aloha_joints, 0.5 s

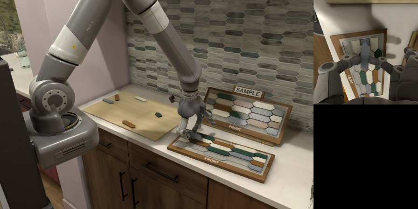R joints 10 30 -10 118 8 32 -49, 532 -151 51, 11 1 -99, 99 13 11, 16, tips 0 -23 158, 30 110 168, 0 16 160, -30 110 168. Torso joints 848. Base. Camera -142 -779 620, 56 71 -43, 78 -63 -3
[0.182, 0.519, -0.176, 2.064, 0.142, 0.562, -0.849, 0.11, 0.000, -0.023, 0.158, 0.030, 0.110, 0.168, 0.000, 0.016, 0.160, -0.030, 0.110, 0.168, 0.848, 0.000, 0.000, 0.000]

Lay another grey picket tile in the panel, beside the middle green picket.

[0.497, 0.600, -0.089, 1.919, 0.098, 0.649, -1.239, 0.01, 0.000, -0.022, 0.157, 0.030, 0.110, 0.167, 0.000, 0.013, 0.158, -0.030, 0.110, 0.168, 0.848, 0.000, 0.000, 0.000]
